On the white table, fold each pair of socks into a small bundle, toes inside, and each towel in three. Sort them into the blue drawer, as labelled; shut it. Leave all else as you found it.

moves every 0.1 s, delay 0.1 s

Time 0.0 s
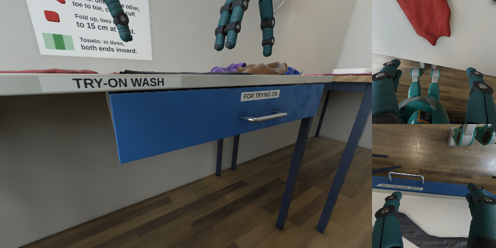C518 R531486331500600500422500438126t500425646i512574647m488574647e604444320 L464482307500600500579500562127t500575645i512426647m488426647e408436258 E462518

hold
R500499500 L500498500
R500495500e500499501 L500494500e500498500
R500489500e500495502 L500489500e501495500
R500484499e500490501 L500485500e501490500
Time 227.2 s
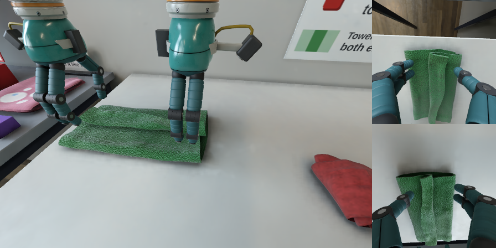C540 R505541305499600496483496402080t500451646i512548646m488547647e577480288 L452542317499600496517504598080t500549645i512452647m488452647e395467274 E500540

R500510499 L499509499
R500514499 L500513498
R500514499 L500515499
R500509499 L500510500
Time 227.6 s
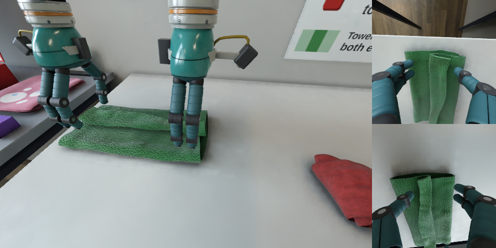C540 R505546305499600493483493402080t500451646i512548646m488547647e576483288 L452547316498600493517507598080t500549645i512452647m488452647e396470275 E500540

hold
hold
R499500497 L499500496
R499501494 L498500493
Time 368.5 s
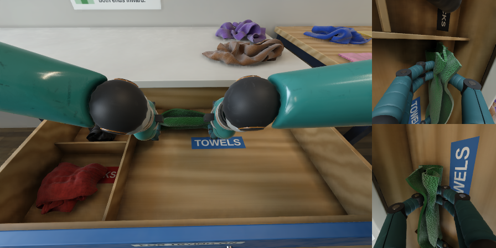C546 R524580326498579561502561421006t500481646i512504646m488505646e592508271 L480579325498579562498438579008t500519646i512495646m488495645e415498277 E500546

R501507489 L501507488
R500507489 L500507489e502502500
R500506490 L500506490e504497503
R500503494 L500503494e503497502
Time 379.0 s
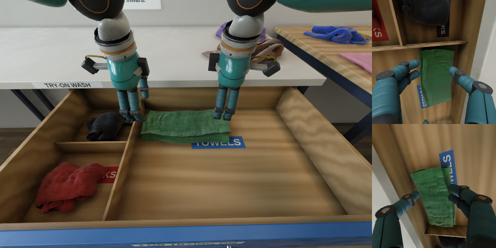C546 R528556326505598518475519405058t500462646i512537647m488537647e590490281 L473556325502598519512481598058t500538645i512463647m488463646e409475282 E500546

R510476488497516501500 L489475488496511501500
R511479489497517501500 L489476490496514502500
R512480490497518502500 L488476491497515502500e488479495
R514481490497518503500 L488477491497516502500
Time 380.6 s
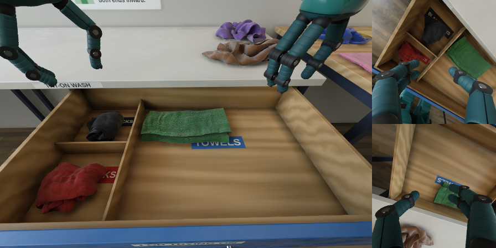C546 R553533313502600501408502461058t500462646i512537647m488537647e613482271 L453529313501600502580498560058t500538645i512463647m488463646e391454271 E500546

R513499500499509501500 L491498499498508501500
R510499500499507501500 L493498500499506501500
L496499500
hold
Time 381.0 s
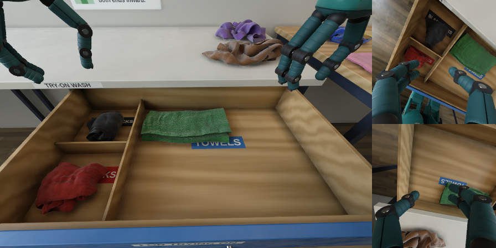C546 R557533313500600500404500471058t500462646i512537647m488537647e615482269 L450528313500600500585500553058t500538645i512463647m488463646e389454270 E500546

hold
B499501500
B492503501
B479508502
L499499498500500500500 B464513503
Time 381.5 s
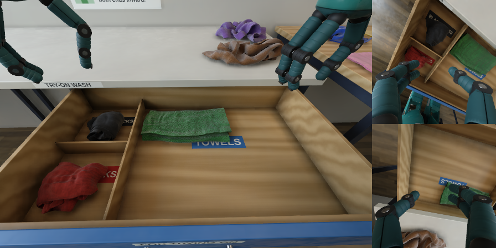C546 R557533313500600499404500471058t500462646i512537647m488537647e614482266 L450528313500600500585500553058t500538645i512463647m488463646e388454267 E500546

B453517503
R499498496 B448519504
B449519504
B456516503
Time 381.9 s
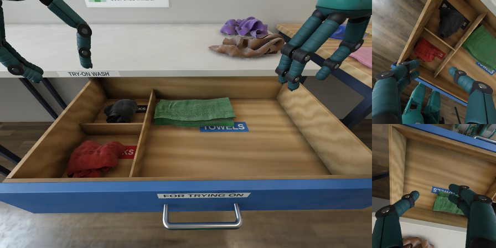C546 R557533313500600500404500471058t500462646i512537647m488537647e614482266 L450528313500600500585500553058t500538645i512463647m488463646e389454267 E500546

B467512502
B481507502
hold
hold
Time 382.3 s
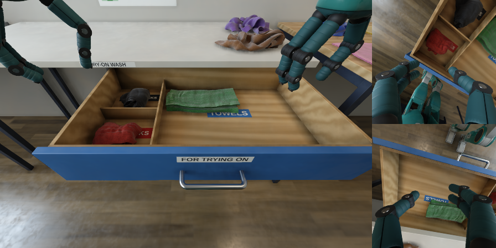C545 R557533313501600500404501471058t500462646i512537647m488537647e616482269 L450528313500600500585500553058t500538645i512463647m488463646e390454271 E500546

hold
hold
hold
hold
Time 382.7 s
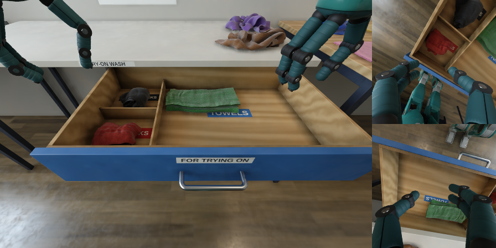C546 R557533313500600500404500471058t500462646i512537647m488537647e615482268 L450528313500600500585500553058t500538645i512463647m488463646e389454270 E500546

hold
hold
hold
hold
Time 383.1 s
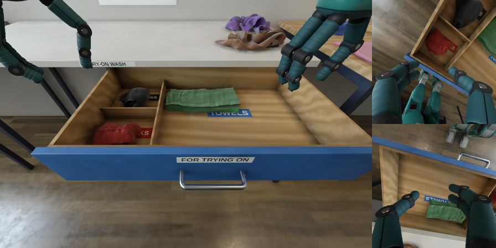C546 R557533313500600500404500471058t500462646i512537647m488537647e615482268 L450528313500600500585500553058t500538645i512463647m488463646e389454270 E500546

R499503488501502500500t500508500i500492500m500492500
R498506476503504501500t500512500i500488500m500488500
R498508470504505501500t500512500i500488500m500488500
R498509468504506501500t500512500i500487500m500488500
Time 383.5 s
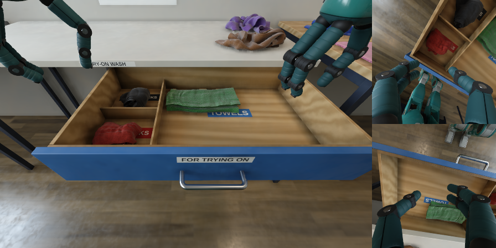C546 R557535307500600503403501474043t500470646i512530647m488529647e619483264 L450528313500600500585500553058t500538645i512463647m488463646e390454270 E500546

R497512468504507501500t500512500i500487500m500488500
R497514468505507501500t500506499i500495499m500495499
R496517470505508501500t500503500i500497500m500497500
R495519473506508501500t500504499i500496499m500496499
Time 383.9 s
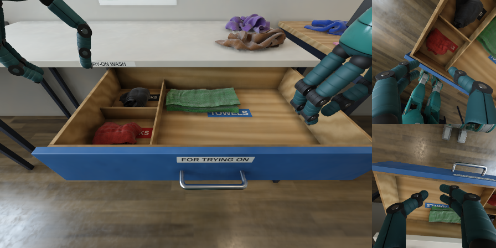C546 R555540293499599510401501484020t500481645i512518647m488518646e624487257 L450528313500600500585500553058t500538645i512463647m488463646e390454270 E500546

R494523477510507501500t500513496i500489497m500490497
R494526480515505501500t500502499i500498499m500498499
R493528483518505502500t500508497i500493498m500494498
R493530486518505502500t500495503i500503502m500503502
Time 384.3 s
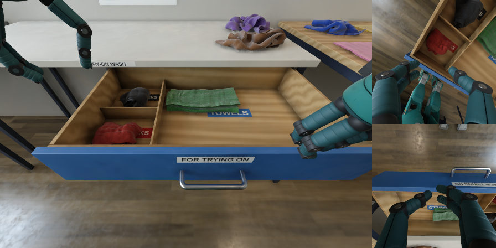C546 R553550284499596527400501494008t500488643i512512645m488513645e625497249 L450528313500600500585500553058t500538645i512463647m488463646e390454270 E500546

R494529491517504501500t500496502
R495526496517503500500
R496523500516502500500
R497520501515501500500
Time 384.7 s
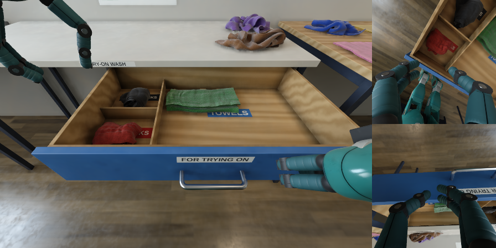C546 R550562280500586550400500499013t500484645i512514647m488515646e623510239 L450528313500600500585500553058t500538645i512463647m488463646e390454270 E500546

R498518502513500500500
R499516503512500500500
R499514505511500500500
R499513505510500500500
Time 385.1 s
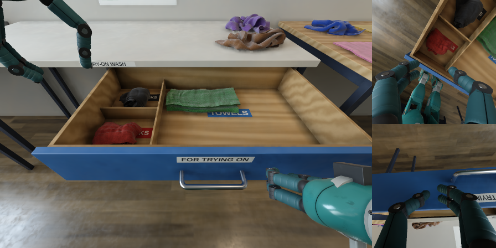C546 R549570282500574567400500499014t500484645i512514647m488515647e622516232 L450528313500600500585500553058t500538645i512463647m488463646e390454270 E500546

hold
R500502501
hold
hold
hold
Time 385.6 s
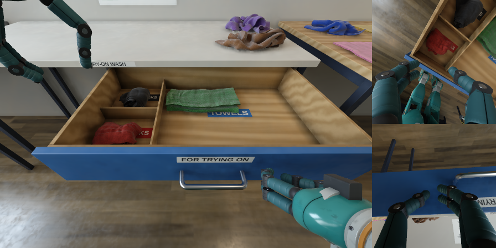C546 R549572283500571571400500499014t500484645i512514647m488515647e621517231 L450528313500600500585500553058t500538645i512463647m488463646e390454270 E500546

hold
hold
R501500501
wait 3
R500500507
R500500515
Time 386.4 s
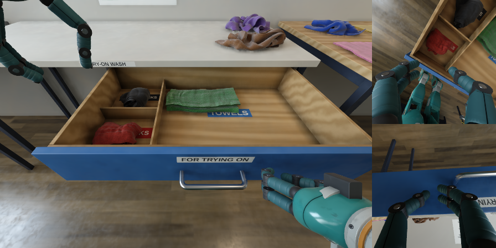C546 R549572283500571570400500499014t500484645i512514647m488515647e621517231 L450528313500600500585500553058t500538645i512463647m488463646e390454270 E500546

R499500519
R500500520
R502498528
R502498531m500503502
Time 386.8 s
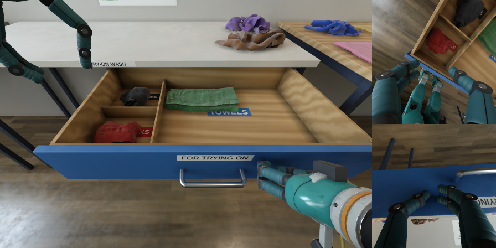C546 R549573290499572570400500499013t500484645i512514647m488513645e620516236 L450528313500600500585500553058t500538645i512463647m488463646e390454270 E500546

R501499533
R501499534m500503503
R501499536e495494519
R501499538m500504503e494493520
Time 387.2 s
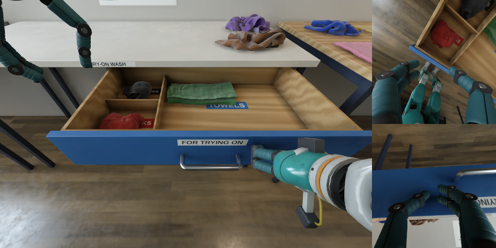C546 R549573303499571570400500499013t500484645i512514647m488513645e619514242 L450528313500600500585500553058t500538645i512463647m488463646e390454270 E500546

R501499540m500505503e493494519
R501499541m500506503e492495518
R501499542e491495519
R501499544501500500500m500507504e490495520
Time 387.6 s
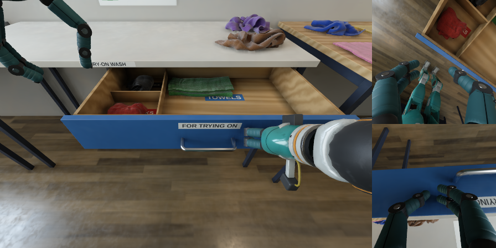C546 R549573315499571570400500499013t500484645i512514647m488512645e615512249 L450528313500600500585500553058t500538645i512463647m488463646e390454270 E500546

R501499545m500508504e489495520
R501499545e487495520
R501499544m500509504e486495519
R500499544m500510504e485495519
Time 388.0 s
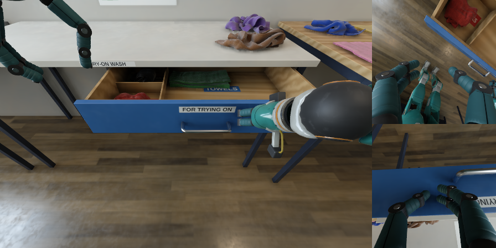C546 R549573331499571570400500499013t500484645i512514647m488512646e611510257 L450528313500600500585500553058t500538645i512463647m488463646e389454270 E500546

R500500543e484495519
R500500541m500511504e483495519
R500500539
R500500537m500512504
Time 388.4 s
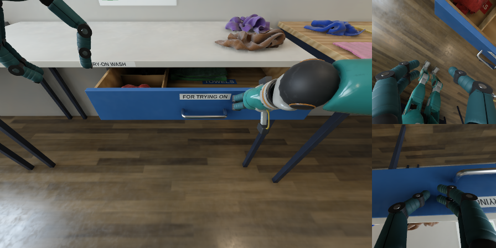C546 R549573346499571570400500499013t500484645i512514647m488512646e604508264 L450528313500600500585500553058t500538645i512463647m488463646e390454270 E500546

R499500535
R499500534m500513504
R499500531m500514504
R499500529
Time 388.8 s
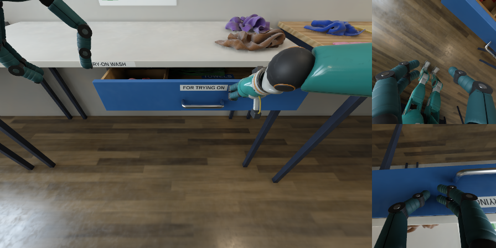C546 R549573359499571571400500499013t500484645i512514647m488512646e598507269 L450528313500600500585500553058t500538645i512463647m488463646e390454270 E500546

R499500527m500514505
R499500526m500515505
R498500525m500515505
R498500523m500516505
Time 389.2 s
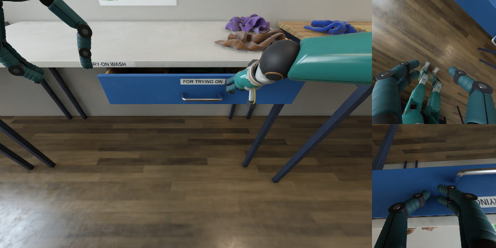C546 R549572368499571571400500499013t500484645i512514647m488513646e592505273 L450528313500600500585500553058t500538645i512463647m488463646e390454270 E500546

R498500516
Rm500517505
hold
Rm500517505
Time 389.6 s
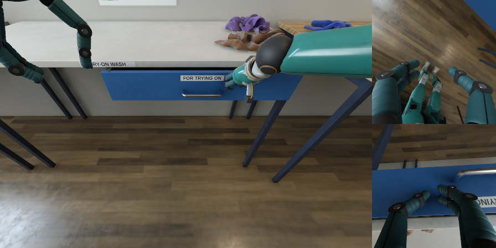C546 R549572372500571571400500499014t500484645i512514647m488514646e589505275 L450528313500600500585500553058t500538645i512463647m488463646e390454270 E500546

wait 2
R497500507
R497500509
R497501511m500517505
R497501511
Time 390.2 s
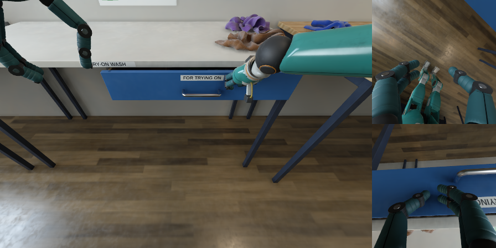C546 R549572373500571571400500499014t500484645i512514647m488514646e588504275 L450528313500600500585500553058t500538645i512463647m488463646e389454270 E500546

R497501510
R497501510
R497501510
R497500510
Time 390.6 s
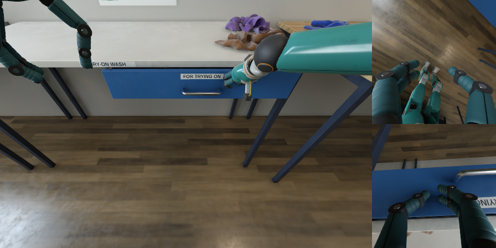C546 R549573376499570571400500499014t500484645i512514647m488515647e586504276 L450528313500600500585500553058t500538645i512463647m488463646e389454270 E500546

R497500511
R497501511
R497501510
R497501510
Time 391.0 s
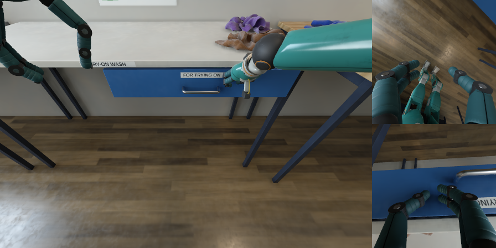C546 R549573378499570571400500499014t500484645i512514647m488515647e583504278 L450528313500600500585500553058t500538645i512463647m488463646e389454270 E500546

R497501510
R497501510
R497501511m500516504
R500501501
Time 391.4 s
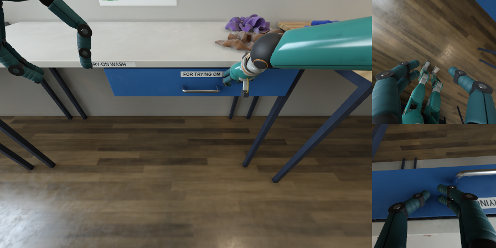C545 R548573380499571571400500499014t500484645i512514647m488514646e581504279 L450528313500600500585500553058t500538645i512463647m488463646e390454270 E500546

R500500500
hold
Rm500510503
R498500503m500508503
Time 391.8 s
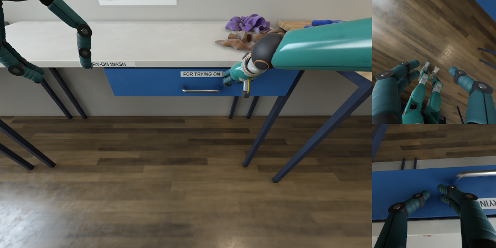C546 R549573379499570571400500499017t500484645i512514647m488521648e582504278 L450528313500600500585500553058t500538645i512463647m488463646e389454270 E500546

Rm500507502
R497498500499499500500t500493500i500508500m500513501 L501500501500499500500t500495500i500505500m500505500
R497495491498498500500t500485500i500516500m500523499 L502500501500497500500
R498492483496498500500t500484500i500516500m500523497 L503500502500495500500t500498500i500502500m500502500
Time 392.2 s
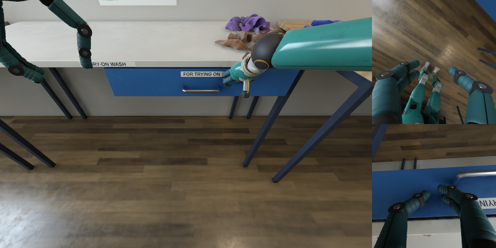C546 R548572379498571570400500498025t500481645i512518647m488528650e584503277 L450528313500600500584500554055t500536645i512465647m488465646e390454270 E500546

R500492478495497500500t500489500m500506497 L504500501500494500500t500491498i500507499m500507499
R499491478495496500500m500495498 L504499501500494500500t500497500i500502500m500501500
R499492480494496499500m500490499 L505499501500494500500t500492499i500506499m500505500
R499491483494496499500 L505499501500494500500t500503501i500498501m500498501
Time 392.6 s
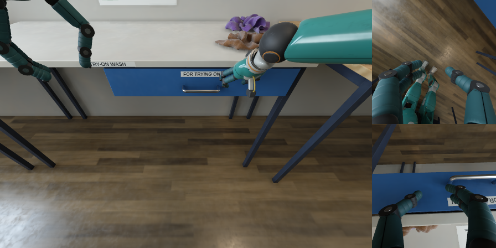C546 R547569369496576565400500493050t500467645i512531647m488537647e593500275 L451528313500600500579500561044t500530645i512470646m488470646e391454271 E500546

R499490487495494499500 L505499500500494500500i500498500
R499490489495492498500 L506499500500493500500
R498489490495490498500 L507500500500492500500
R498488491495489498500 L508500500500492500500i500499500
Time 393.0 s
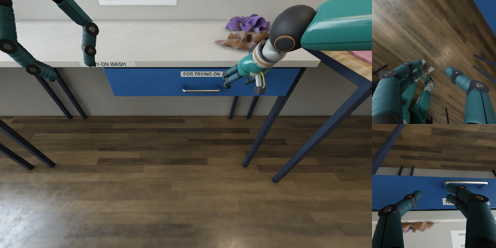C546 R547565363492581558401502484048t500467645i512531647m488533646e598495275 L454527313500600500573500569047t500533645i512469646m488468647e393454272 E500546

R498488491495488497500 L509499500500492500500
R498487491495487497500 L509499500501492500500
R498486492495487497500 L509499500501491500500
R497486492494486497500 L511499500500490500500
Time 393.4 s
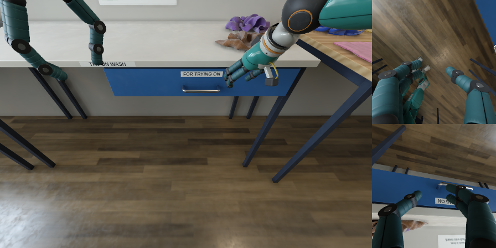C546 R546559359485585550406504466048t500467645i512531647m488533646e602489276 L458527313500600500564500577048t500533646i512468646m488468647e395455274 E500546

R497486493494485497500 L512499500500490500500
R497486493494485497500 L512499500500490500500
R497485493493485496500 L513499499500489500500
R497484494493485496500 L513499499500489500500
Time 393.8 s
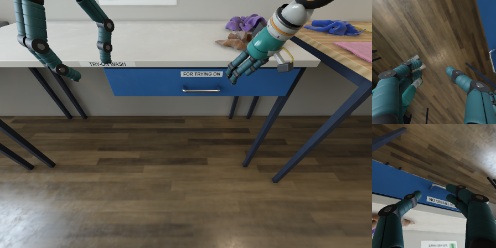C546 R544553356480590539416504446048t500467645i512531647m488533646e602483278 L463527313500600500551500586048t500533646i512468646m488468647e399455277 E500546

R496484494493484496500 L514499500500489500500
R497485494493483496500 L514499500500489499500
R496485494493483496500 L515499499500488499500
R496485493494483496500e491487508 L515499499500488500500
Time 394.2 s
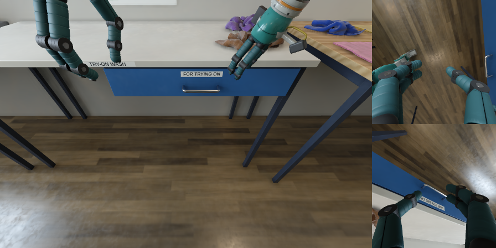C546 R543547353478595524431502427048t500467645i512531647m488533646e599478281 L469526313500600500536500593048t500533646i512468646m488468647e403455280 E500546

R496486492495483496500 L515499500500488500500
R497486492497483495500 L514499500500488500500
R496487492499483495500 L514499499500489500500e511496505
R496487492499483495500 L514499499500489500500
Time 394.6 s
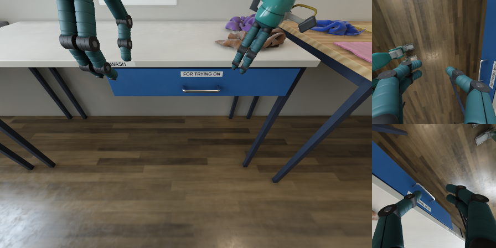C546 R541540349480597513452502412048t500467645i512531647m488533646e597474283 L475526313500600500518500598048t500533646i512468646m488468647e408455282 E500546

R497487492499483496500 L514499499500489500500
R497488492500483496500 L513500498500489500500
R497488493500484496500 L513499498500489500500
R497489493500485496500 L513498499500489500500
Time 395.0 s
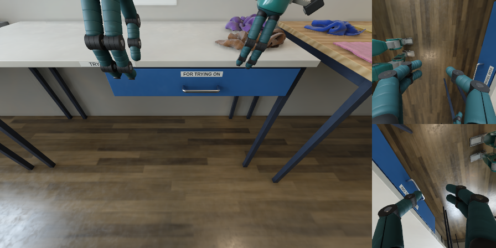C546 R540535346484598507476503403048t500467645i512531647m488533646e595470284 L481526312500600500501500600048t500533646i512468646m488468647e413454284 E500546

R497490493499485496500 L513499499500490500500
R497490494499485496500 L513499499500491500500
R497491495500486496500 L512499499501491500500
R497492494500487496500 L511499499501491499500
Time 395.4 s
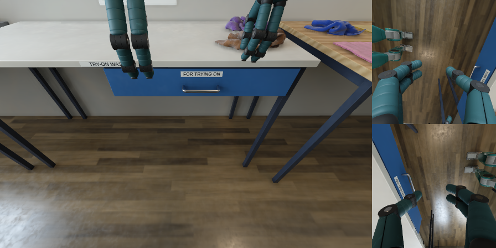C546 R539530343488599503499503400048t500467645i512531647m488533646e594468285 L487525312500600500486500599048t500533646i512468646m488468647e418454286 E500546

R497492494500488497500 L510500498500492499500
R497493495499488497500 L510499499500492500500
R498494496499489497500 L510499499500492500500
R498493496500490497500e497492502 L509500499500493500500
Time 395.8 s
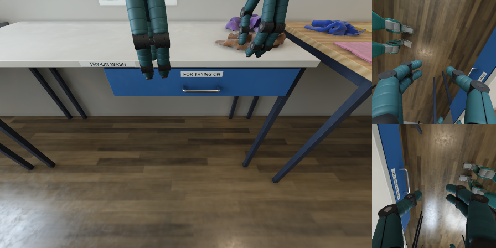C546 R538527340493600501518502402048t500467645i512531647m488533646e592466286 L491525311500600500474500597048t500533646i512468646m488468647e421454287 E500546

R498493496500490498500e498491501 L509500499500494500500
R498494496500490498500 L508499499500494500500
R498495496500490497500 L508499499500494500500
R498495496500491497500 L508500499500494500500
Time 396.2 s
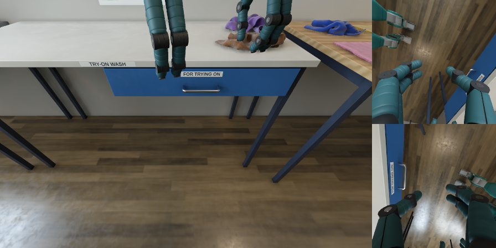C546 R537525339497600501532502405048t500467645i512531647m488533646e591463286 L495524311500600500465500593048t500533646i512468646m488468647e424454288 E500546

R498495497500492498500 L508499499500494500500
R498496497500493498500 L507499499500495500500
R499498498
hold
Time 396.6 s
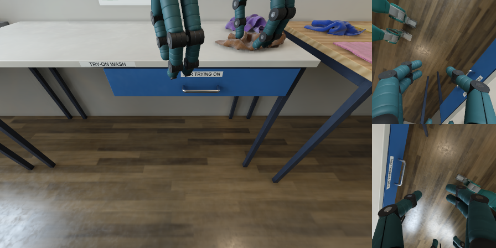C546 R536523337500600500543500410048t500467645i512531647m488533646e590462286 L498524310500600500457500590048t500533646i512468646m488468647e427454289 E500546

hold
hold
B501500500
B506498500
B513495500
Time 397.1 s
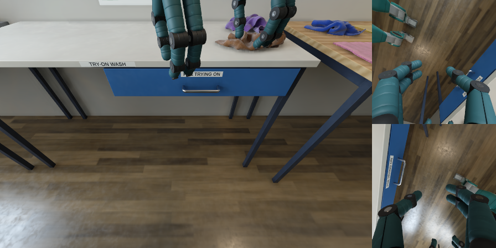C546 R536523337500600501543500410048t500467645i512531647m488533646e590462287 L498524310500600500457500590048t500533646i512468646m488468647e427454289 E500546

B521493500
B529490500
B537488500
B544486501
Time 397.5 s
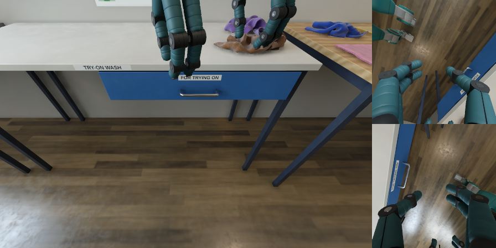C546 R536523337500600500543500410048t500467645i512531647m488533646e591462289 L498524310500600500457500590048t500533646i512468646m488468647e427454291 E500546

B549484501
B554482500
B558480500
B562479501
